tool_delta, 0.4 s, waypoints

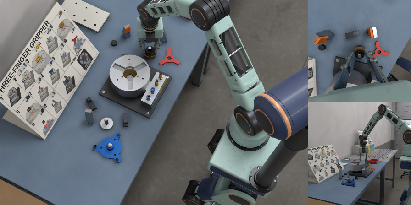R 0 1791 1002, 0 100 0, 100 0 5, 36. Base. Camera 1849, 1 92 39, 100 -1 0

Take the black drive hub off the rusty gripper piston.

R500500495500500500465 B500500500
